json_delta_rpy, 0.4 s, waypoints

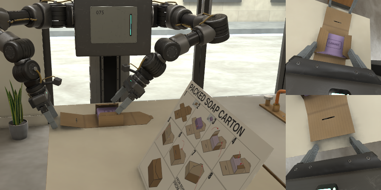R 506 -270 16, -1 41 -91, 100 3 0, 101. L 505 -33 63, 0 -68 -74, -100 -3 3, 102. Base. Camera 1810 -189 550, -93 18 -32, 19 98 2

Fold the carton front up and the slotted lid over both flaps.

{"right": {"position": {"x": 0.2, "y": 6.8, "z": -0.2}, "rotation": {"roll": -0.1, "pitch": 0.0, "yaw": -0.1}}, "left": {"position": {"x": 0.1, "y": -0.1, "z": -2.8}, "rotation": {"roll": 0.1, "pitch": 0.3, "yaw": -0.1}}}
